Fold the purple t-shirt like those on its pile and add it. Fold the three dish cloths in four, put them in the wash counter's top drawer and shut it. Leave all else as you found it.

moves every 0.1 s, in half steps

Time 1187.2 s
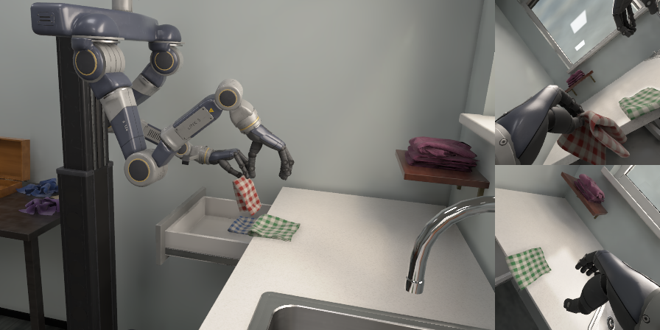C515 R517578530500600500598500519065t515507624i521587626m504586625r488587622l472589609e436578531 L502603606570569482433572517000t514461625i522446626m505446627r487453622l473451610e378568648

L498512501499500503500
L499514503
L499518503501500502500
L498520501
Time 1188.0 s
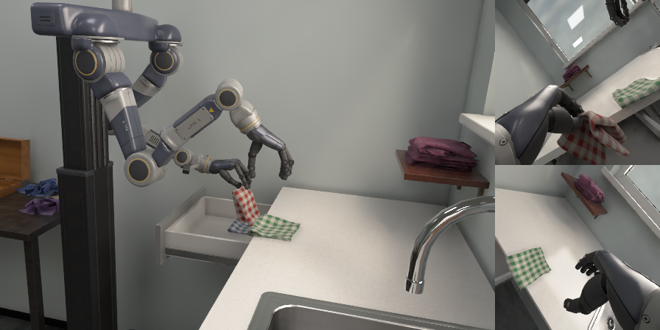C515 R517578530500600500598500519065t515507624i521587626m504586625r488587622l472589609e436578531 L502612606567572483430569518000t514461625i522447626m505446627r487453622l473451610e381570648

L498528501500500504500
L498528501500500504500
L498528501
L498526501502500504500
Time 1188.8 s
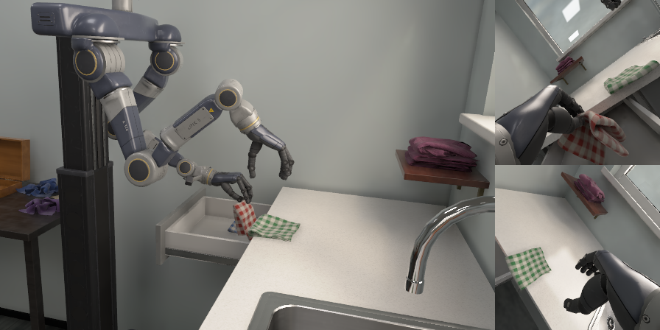C515 R517578530500600500598500519065t515507624i521587626m504586625r488587622l472589609e436578531 L504625605562576484426565519000t514461625i522447626m505446627r487453622l473451610e386573647

L522524494503500505500
L521524492501500506500
L521522492500500504500
L519522493502500504500
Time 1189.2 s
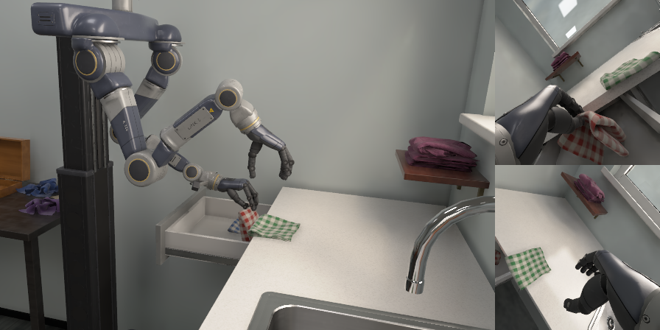C515 R517578530500600500598500519065t515507624i521587626m504586625r488587622l472589609e436578531 L509630604560579485423561519000t514461625i522447626m505446627r487453622l473451610e391577644

L515524495503500505500
L510524497501500506500
L502522499501500506500
L494522501501500506500
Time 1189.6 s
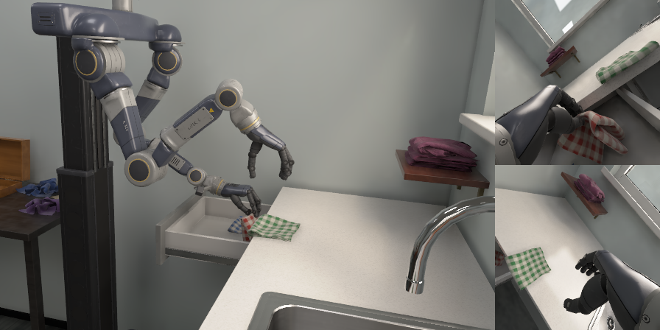C515 R517578530500600500598500519065t515507624i521587626m504586625r488587622l472589609e436578531 L511636603556582486421558520000t514461625i522447626m505446627r487453622l473451610e395579642

L487524504502500508500
L482524504502502508500
L480522505504502507500
L478520506504500507500
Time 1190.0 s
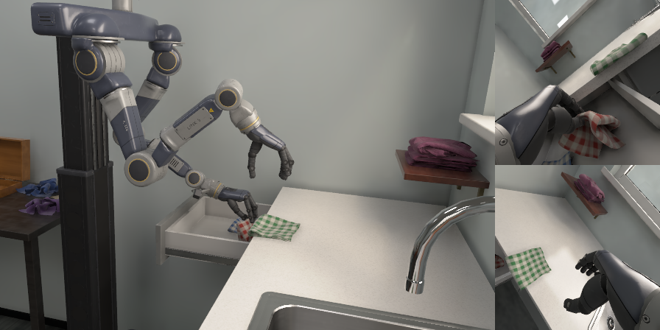C515 R517578530500600500598500519065t515507624i521587626m504586625r488587622l472589609e436578531 L507641604551585487418553521000t514461625i522447626m505446627r487453622l473451610e394578642

L477520507502500508500
L477518507502500508500
L474516506501500506500
L472514507501500506500
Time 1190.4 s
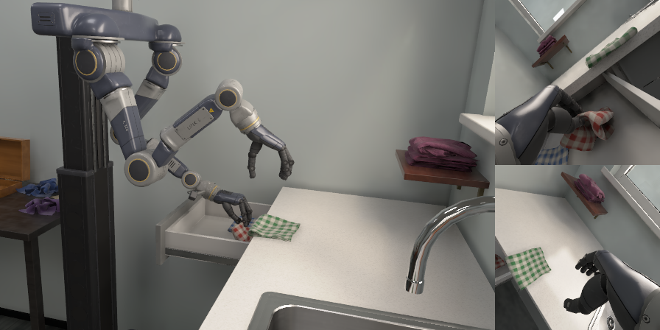C515 R517578530500600500598500519065t515507624i521587626m504586625r488587622l472589609e436578531 L502645605546588488415548522000t514461625i522447626m505446627r487453622l473451610e392577642

L473516509501500506500
L477516507503500505500
L476516505504500507500
L475516508502500508500
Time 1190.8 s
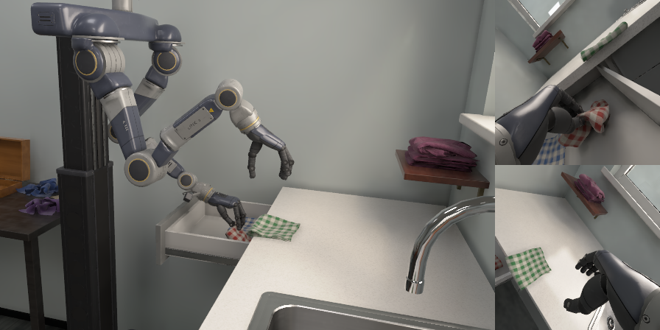C515 R517578530500600500598500519065t515507624i521587626m504586625r488587622l472589609e436578531 L496649606542590489413543522000t514461625i522447626m505446627r487453622l473451610e390576642

L477516507501500506500
L478516506501500506500
L480514505503500505500
L482514504503500505500
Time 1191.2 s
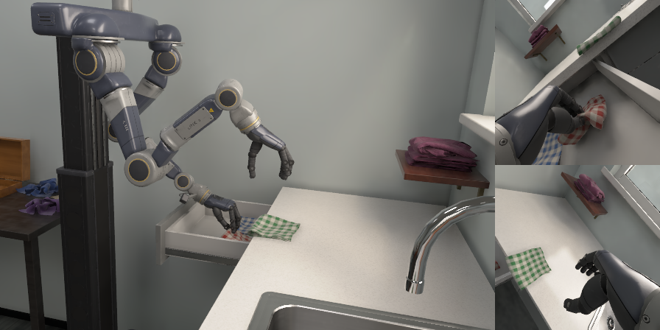C515 R517578530500600500598500519065t515507624i521587626m504586625r488587622l472589609e436578531 L492652608538592490411539523000t514461625i522447626m505446627r487453622l473451610e388575642

L484512503500500504500
L488508503500500504500
L491506504
L493504504501500502500
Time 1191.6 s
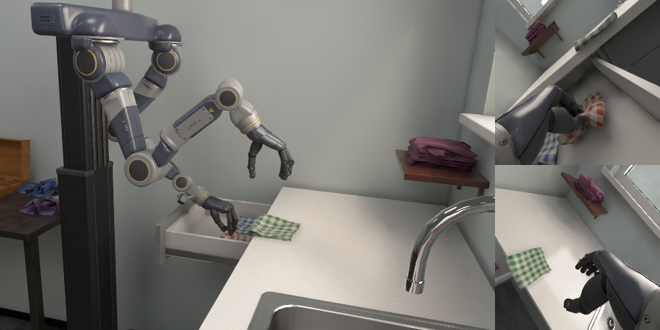C515 R517578530500600500598500519065t515507624i521587626m504586625r488587622l472589609e436578531 L490655608535593490410536523000t514461625i522447626m505446627r487453622l473451610e387574642

L492504502
hold
hold
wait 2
L501504502501500502500
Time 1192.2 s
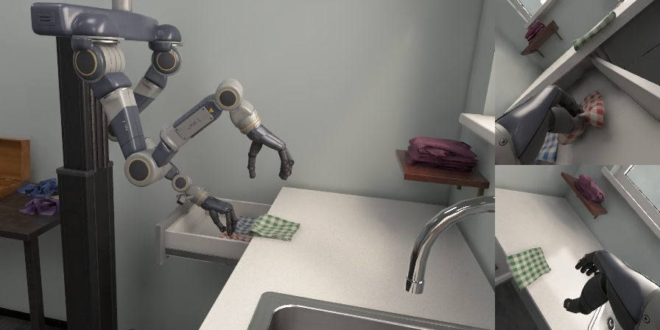C515 R517578530500600500598500519065t515507624i521587626m504586625r488587622l472589609e436578531 L489655608535593491409536523000t514461625i522447626m505446627r487453622l473451610e387574642

L503508501
L504512500501500502500
L506514499501500502500
L506514499502500504500
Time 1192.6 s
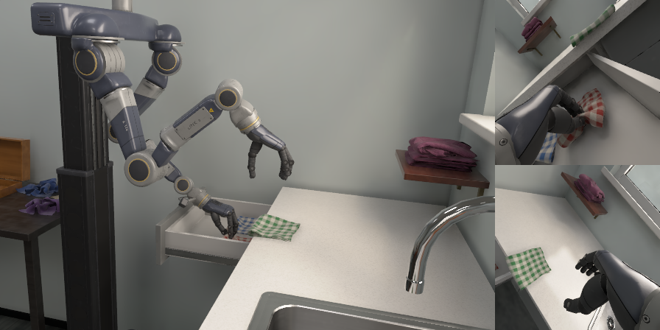C515 R517578530500600500598500519065t515507624i521587626m504586625r488587622l472589609e436578531 L490658608533594492409534523000t514461625i522447626m505446627r487453622l473451610e389575641

L506514499
L505512502501500502500
L502510499
L500506500
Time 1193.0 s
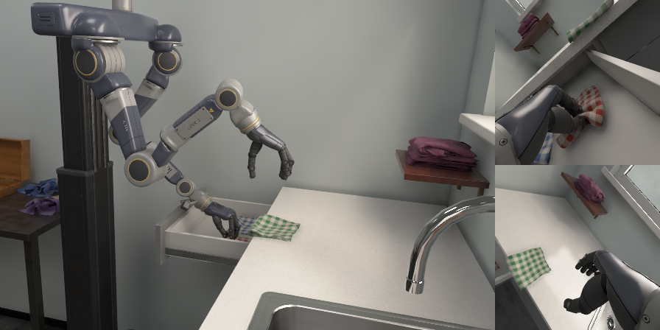C515 R517578530500600500598500519065t515507624i521587626m504586625r488587622l472589609e436578531 L491661608532595492408533523000t514461625i522447626m505446627r487453622l473451610e391577640

hold
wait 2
Lt506462479i497521490m500511493r500497500l499498500
Lt503484492i498504497m499498497r500489501l496488501
Lt501513499i499484500m499485499r499479501l499474501
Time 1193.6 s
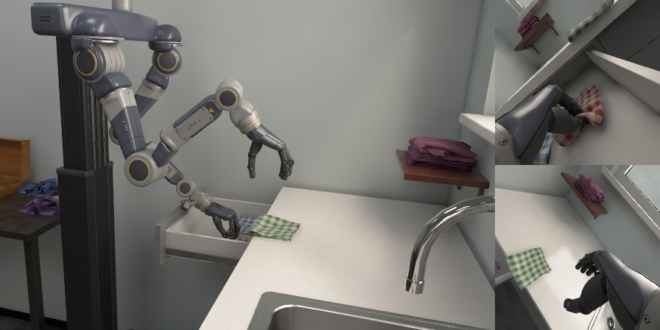C515 R517578530500600500598500519065t515507624i521587626m504586625r488587622l472589609e436578531 L492661608532595492408533523000t513460625i521446626m505444626r487449622l471447610e392577640

Lt502525500i500480500m499481499r500478500l501477500
Lt502529501i500480499m500481500r501485499l502485499
Lt500515500i500488499m500490500r501490499l502492498
Lt500504500i500495499r500493499l501495499
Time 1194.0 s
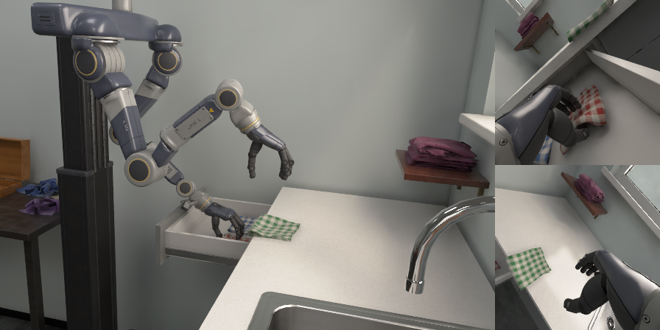C515 R517578530500600500598500519065t515507624i521587626m504586625r488587622l472589609e436578531 L492661608532595492408533523047t515485624i521424625m504423625r488427622l472423610e392577640

Lt500499500
Lr500498500
hold
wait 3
L499498498
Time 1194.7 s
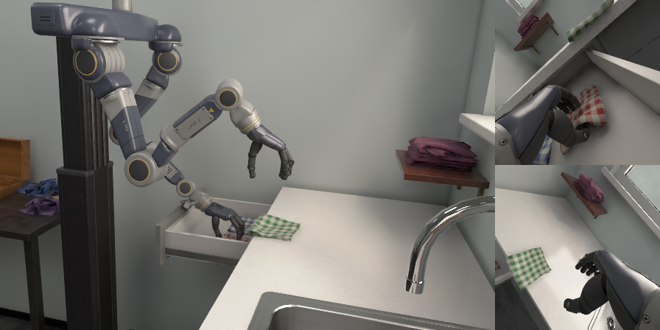C515 R517578530500600500598500519065t515507624i521587626m504586625r488587622l472589609e436578531 L492661608532595492408533523047t515484624i521423625m504423625r487422622l473420609e392577640

hold
hold
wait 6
L493500504
L487500504
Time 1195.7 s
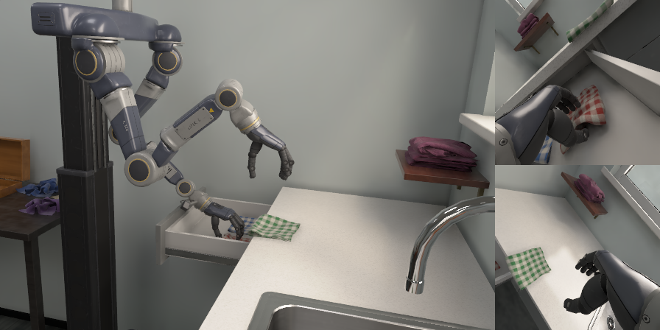C515 R517578530500600500598500519065t515507624i521587626m504586625r488587622l472589609e436578531 L491661608532595492408532523047t515484624i521423625m504423625r487422622l473420609e391577640

L482498504
L478496506
L479494508
L485492505
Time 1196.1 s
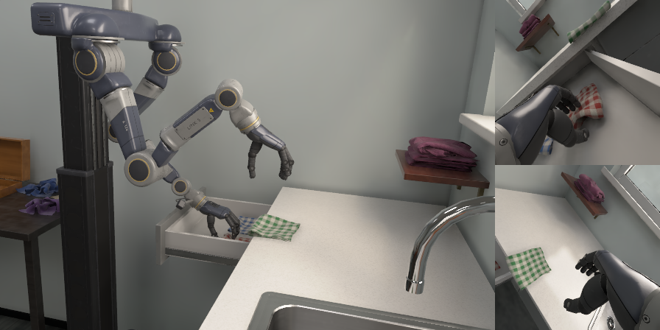C515 R517578530500600500598500519065t515507624i521587626m504586625r488587622l472589609e436578531 L487660609532594492408533523047t515484624i521423625m504423625r487422622l473420609e388575642

L488488503
L490482503
L492474502
L494472501
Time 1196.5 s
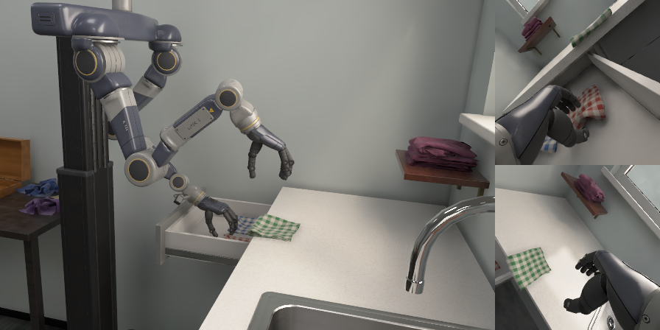C515 R517578530500600500598500519065t515507624i521587626m504586625r488587622l472589609e436578531 L485655609532595492408533523047t515484624i521423625m504423625r487422622l473420609e385573641

L496476502
L496482502
hold
hold
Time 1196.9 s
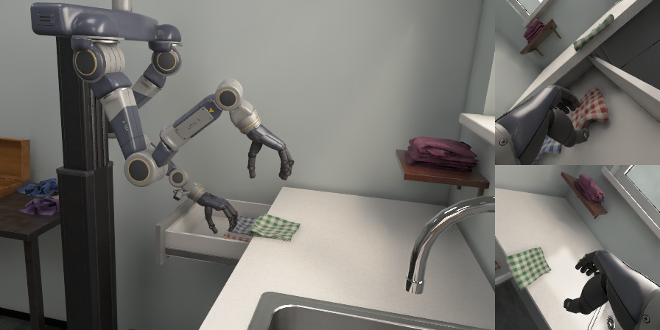C515 R517578530500600500598500519065t515507624i521587626m504586625r488587622l472589609e436578531 L485653610532595492408533523047t515484624i521423625m504423625r487422622l473420609e383571640

hold
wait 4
Le501500493
L500498500t500504500i500496500m500496500r500496500l500495500
L502498499499500503500t500509500i500491500m500491500r500491500l500491500
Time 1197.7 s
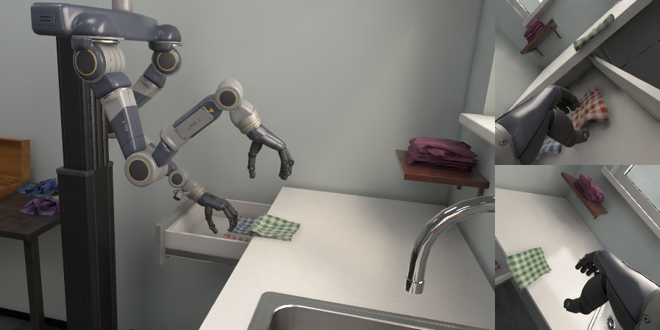C515 R517578530500600500598500519065t515507624i521587626m504586625r488587622l472589609e436578531 L485653610532595492408533523048t515485624i521422625m504422625r487421622l472419609e383571640

L505496497500500504500l500492500
L512494497501500506500
L516492497503500510500e513508489
L522492494503502512500e520512490
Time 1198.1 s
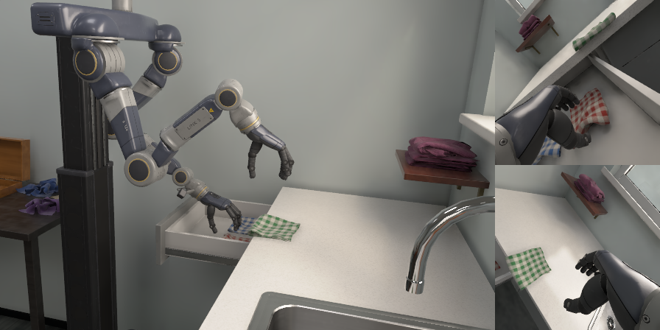C515 R517578530500600500598500519065t515507624i521587626m504586625r488587622l472589609e436578531 L487652608526596493407527524064t515493624i521414625m504414625r487413622l472411609e384572638

L526494494504500513500e524514486
L525496492503500514500e528516484
L526498494503500514500e529518486
L526502494502500513500
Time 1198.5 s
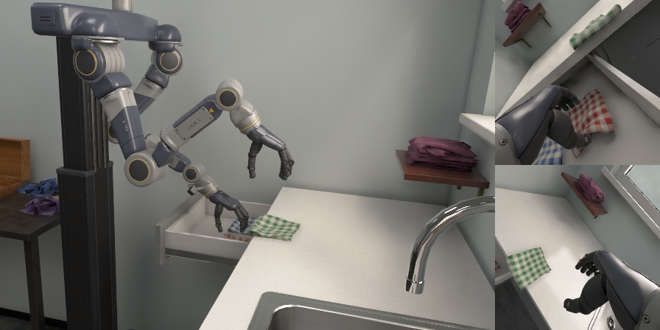C515 R517578530500600500598500519065t515507624i521587626m504586625r488587622l472589609e436578531 L493651607516599495404516525064t515493624i521414625m504414625r487413622l472411609e390575634

L528506493503500512500
L525510492503500512500
L521514497503500510500
L511516499502502508500
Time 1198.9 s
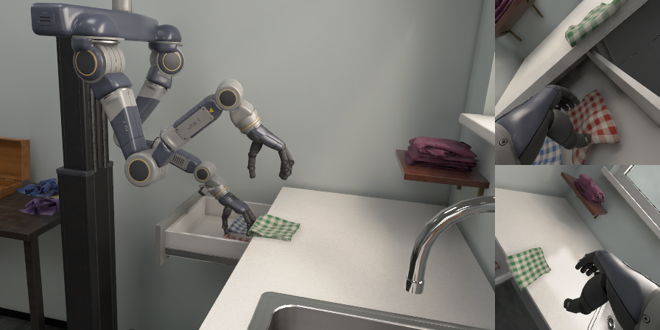C515 R517578530500600500598500519065t515507624i521587626m504586625r488587622l472589609e436578531 L498654606507600498403507525064t515493624i521414625m504414625r487413622l472411609e398579633

L503516501501500506500
L498520501
L500524500501500502500
L500524500
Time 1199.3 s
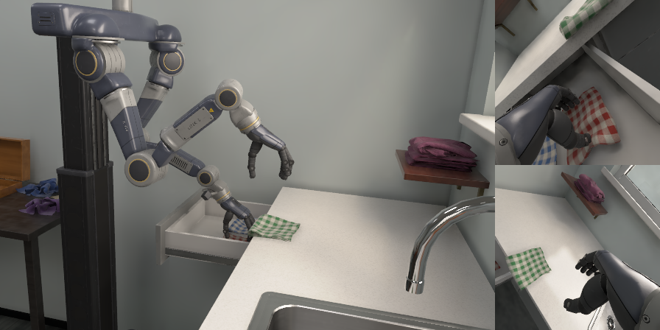C515 R517578530500600500598500519065t515507624i521587626m504586625r488587622l472589609e436578531 L499658606504600499403504525064t515493624i521414625m504414625r487413622l472411609e402581634

L498522501
L498516501
L498508501
hold
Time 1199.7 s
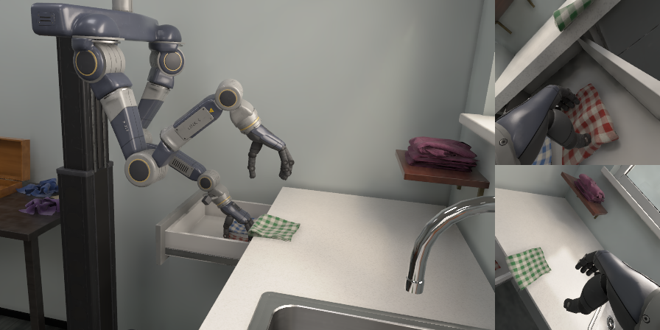C515 R517578530500600500598500519065t515507624i521587626m504586625r488587622l472589609e436578531 L499662606503600499403503525064t515493624i521414625m504414625r487413622l472411609e403582635

L498500501
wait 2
L498500501
L498504501
L498506501
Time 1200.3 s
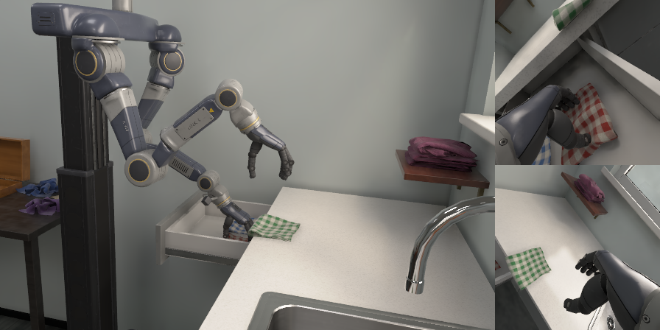C515 R517578530500600500598500519065t515507624i521587626m504586625r488587622l472589609e436578531 L499662606503600499403503525064t515493624i521414625m504414625r487413622l472411609e403582635

L500504500
L498504501
L498506501
L498506501
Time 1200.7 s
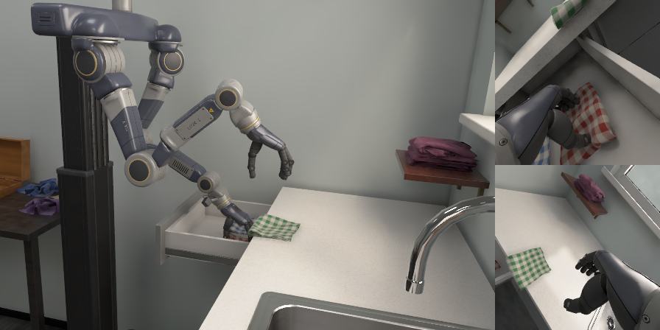C515 R517578530500600500598500519065t515507624i521587626m504586625r488587622l472589609e436578531 L499663606503600499403504525065t515493624i521414625m504414625r487413622l472411609e404582635

hold
hold
L500504500
L506504499
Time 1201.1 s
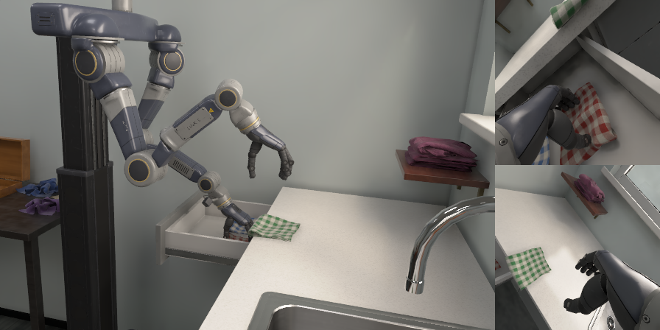C515 R517578530500600500598500519065t515507624i521587626m504586625r488587622l472589609e436578531 L499663605503600499403503525066t514494624i521414625m504414625r487413622l472411609e404582635

L513504498
L519504497
L522502496t502496500
L522502496m500499500
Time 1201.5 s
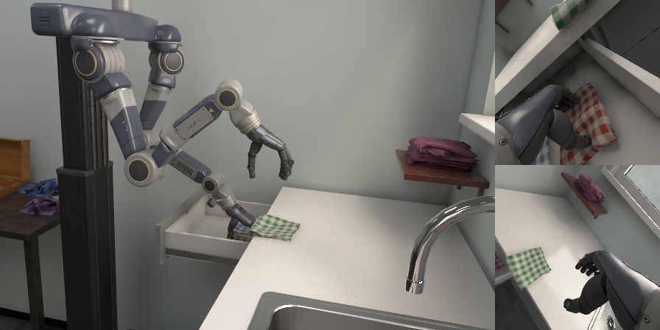C515 R517578530500600500598500519065t515507624i521587626m504586625r488587622l472589609e436578531 L504663604503600499403503525066t515495624i521414625m504414625r487413622l472411609e408583636

L521502497
L517502498t501496501
L511502499
Lt500496501
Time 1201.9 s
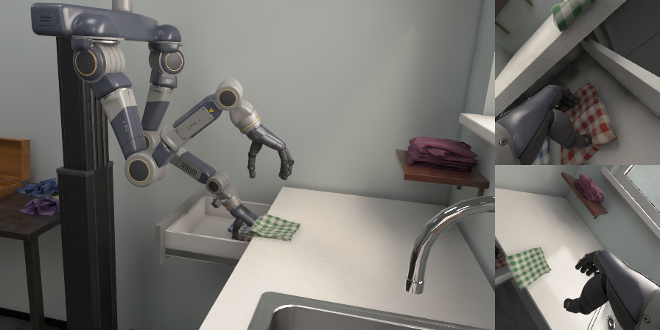C515 R517578530500600500598500519065t515507624i521587626m504586625r488587622l472589609e436578531 L507663604503600499403503525066t516494625i521414625m504413625r487413622l472411609e413585639

L498504501t500495500
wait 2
L499498503
L499492503
L498480501498500496500
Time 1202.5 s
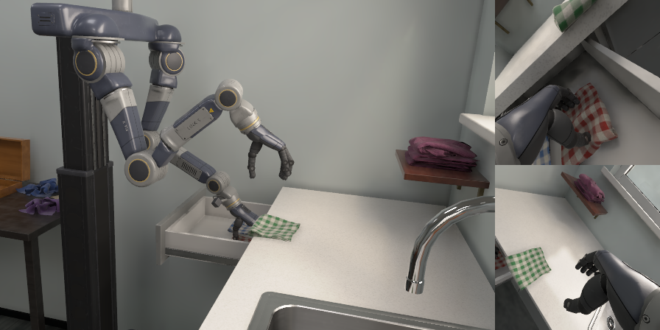C515 R517578530500600500598500519065t515507624i521587626m504586625r488587622l472589609e436578531 L507662604503600499403503525062t516490624i521414625m504413625r487413622l472411609e412585639

L496468500498500492500t500501500
L492462502497500488500t499503500
L488458503496500487500
L483458506497500484500
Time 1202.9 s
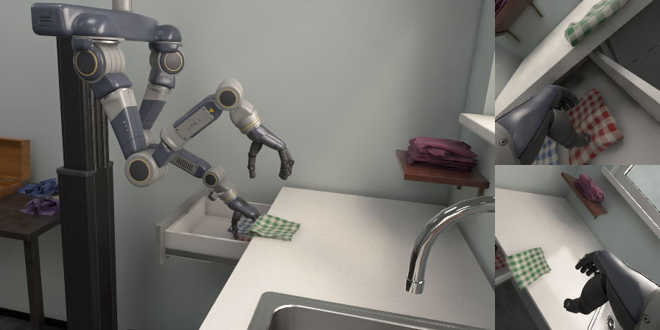C515 R517578530500600500598500519065t515507624i521587626m504586625r488587622l472589609e436578531 L506655604511599497404511525064t515492624i521414625m504413625r487413622l472411609e405582635

L478460511497500484500t500501500
L472462511496500482500
L469464513496500482500
L469464515496500482500
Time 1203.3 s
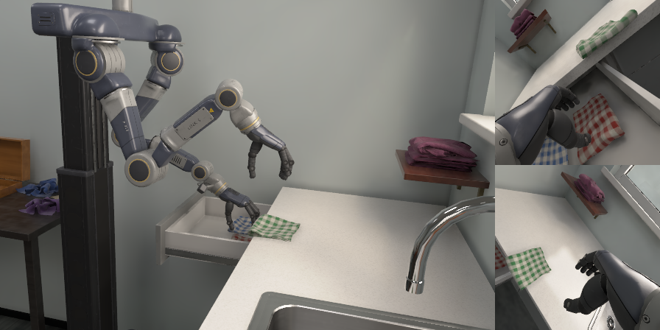C515 R517578530500600500598500519065t515507624i521587626m504586625r488587622l472589609e436578531 L501646606524597494406524524064t515493624i521414625m504413625r487413622l472411609e394577635

L471464514495498480500
L473466513495498480500
L472468516496500482500
L471468519496500482500
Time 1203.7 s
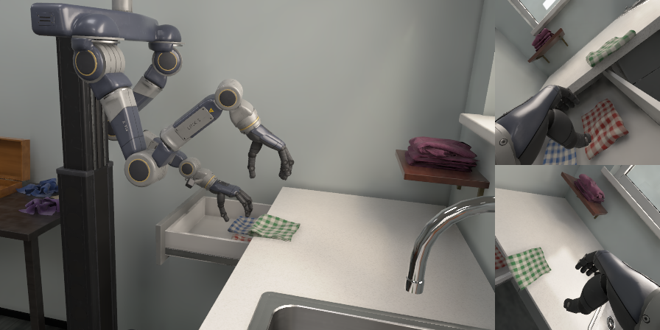C515 R517578530500600500598500519065t515507624i521587626m504586625r488587622l472589609e436578531 L496638609537592490411539523064t515493624i521414625m504413625r487413622l472411609e384572640

L471468519495500480500
L475472517496500482500
L476476514496500487500
L483482511497500490500
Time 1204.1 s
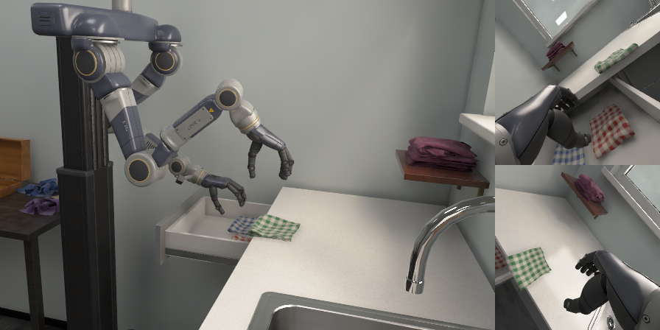C515 R517578530500600500598500519065t515507624i521587626m504586625r488587622l472589609e436578531 L491632612549586487416551521064t515493624i521414625m504413625r487413622l472411609e377567645

L490490507499500494500
hold
L498500501499500498500
hold
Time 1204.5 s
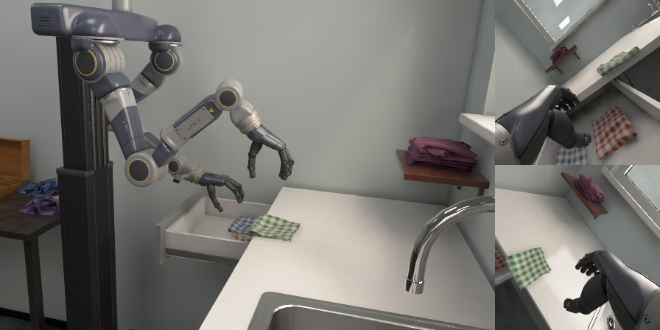C515 R517578530500600500598500519065t515507624i521587626m504586625r488587622l472589609e436578531 L490631613552585487418553521064t515493624i521414625m504413625r487413622l472411609e376566646

hold
hold
Re496498482
Re492496466
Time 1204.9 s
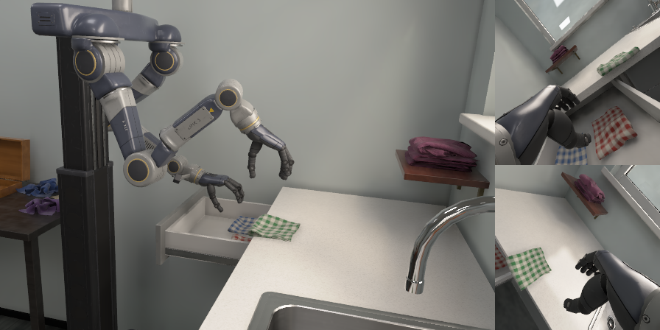C515 R517578531500600500598500519065t515507624i521587626m504586625r488587622l472589609e435578530 L490631613552585487418553521064t515493624i521414625m504413625r487413622l472411609e376566646

Re490494461
Re491492458
Re490490456
Re490488456
